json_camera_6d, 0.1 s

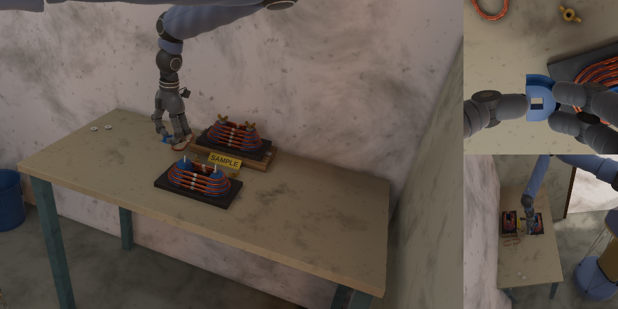R -204 -50 1216, -8 85 52, 73 41 -55, 19, tips 0 -23 158, 15 19 160, -15 18 160. Base. Camera 702, 9 -86 -51
{"arm": {"position": [-0.204, -0.050, 1.216], "rotation": [0.684, -0.333, 0.650, 0.725, 0.411, -0.553], "gripper": 0.019, "thumb": [0.000, -0.023, 0.158], "index": [0.015, 0.019, 0.160], "middle": [-0.015, 0.018, 0.160]}, "base": [0.000, 0.000, 0.000]}

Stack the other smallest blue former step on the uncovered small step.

{"arm": {"position": [-0.160, -0.037, 1.168], "rotation": [0.582, -0.376, 0.721, 0.809, 0.358, -0.467], "gripper": 0.004, "thumb": [0.000, -0.015, 0.154], "index": [0.015, 0.011, 0.157], "middle": [-0.015, 0.011, 0.156]}, "base": [0.000, 0.000, 0.000]}
